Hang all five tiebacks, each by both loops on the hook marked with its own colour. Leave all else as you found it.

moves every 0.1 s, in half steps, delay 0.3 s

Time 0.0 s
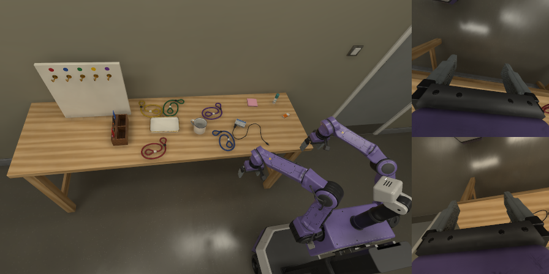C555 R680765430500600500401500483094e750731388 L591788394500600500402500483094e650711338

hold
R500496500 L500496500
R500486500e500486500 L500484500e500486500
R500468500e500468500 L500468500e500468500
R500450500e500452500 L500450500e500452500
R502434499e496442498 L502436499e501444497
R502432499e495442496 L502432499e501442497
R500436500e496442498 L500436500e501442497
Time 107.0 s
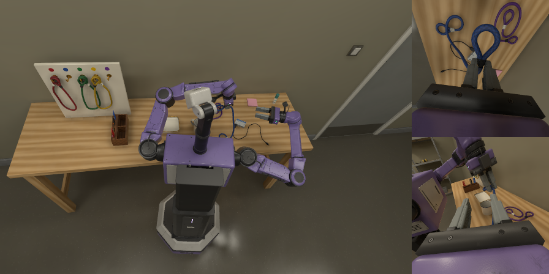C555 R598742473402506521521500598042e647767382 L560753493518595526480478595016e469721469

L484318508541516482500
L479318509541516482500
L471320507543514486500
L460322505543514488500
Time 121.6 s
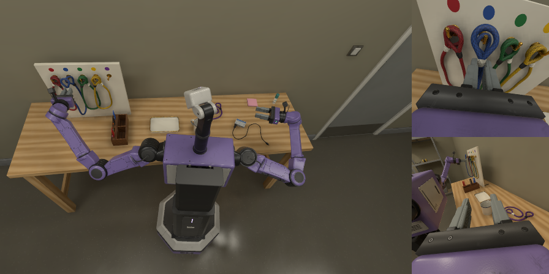C555 R598742473402506521521500598042e647767382 L337738485485521597599500515016e392782389

L499502506
L498502516
L497506528e494488502
L497508538e490480499
L496514541
L496520541
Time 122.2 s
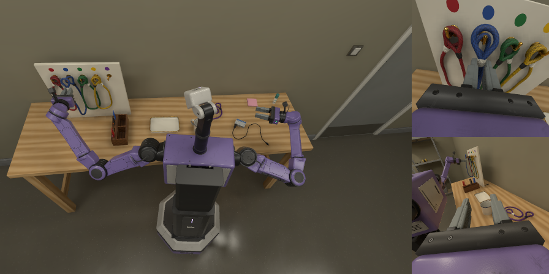C555 R598742473402506521521500598042e647767382 L337738485485520597599500515016e392782389

L494524535
L495528529
L498526518
L500524507
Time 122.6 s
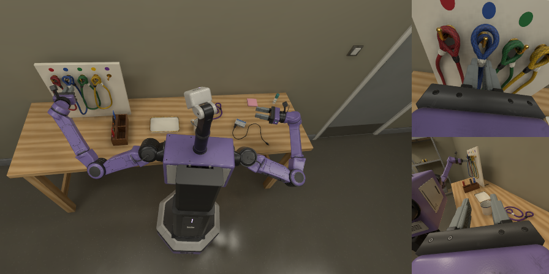C555 R598742473402506521521500598042e647767382 L336741492485521597599500515016e390779390

L500516500
hold
hold
hold
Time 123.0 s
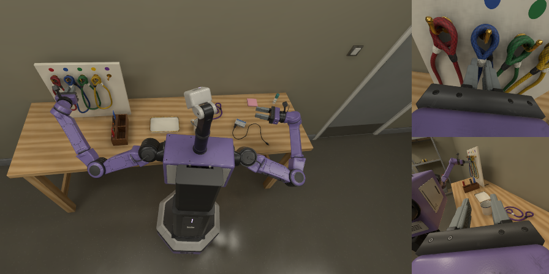C555 R598742473402506521521500598042e647767382 L336745495485520597599500515016e391780390

hold
hold
hold
hold
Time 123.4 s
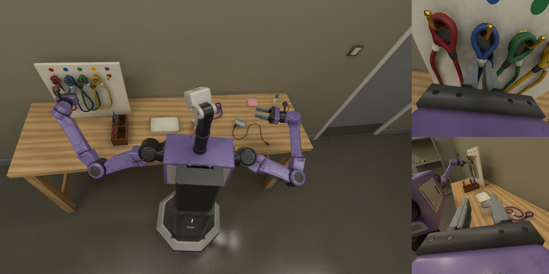C555 R598742473402506521521500598042e647767382 L336745495485520597599500515016e391780390

hold
L500500500500500500516
L503500498500500500526
L512498485499500498500
